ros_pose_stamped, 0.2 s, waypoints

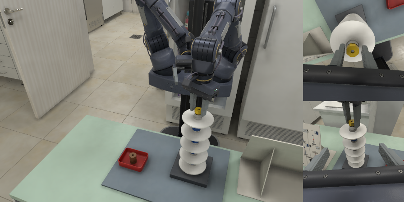R 445 65 341, 87 31 -38, 33 -94 0, 110. L 597 119 316, 0 0 -100, -46 -89 0, 36. Base. Camera 1296 189 824, -78 -27 -56, -32 95 -2
right_pose: {position: {x: 0.4454, y: 0.0648, z: 0.3408}, orientation: {x: -0.817, y: -0.142, z: -0.551, w: 0.094}}
right_gripper: {position: 0.1099}
left_pose: {position: {x: 0.5971, y: 0.1186, z: 0.3159}, orientation: {x: 0.971, y: -0.238, z: -0.001, w: 0.002}}
left_gripper: {position: 0.0356}
base: {forward: 0.0000, left: 0.0000, turn_left: 0.000}

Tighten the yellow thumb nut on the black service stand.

right_pose: {position: {x: 0.4453, y: 0.0651, z: 0.3409}, orientation: {x: -0.817, y: -0.142, z: -0.551, w: 0.093}}
left_pose: {position: {x: 0.5970, y: 0.1195, z: 0.3155}, orientation: {x: 0.973, y: -0.231, z: -0.002, w: 0.001}}
left_gripper: {position: 0.0028}
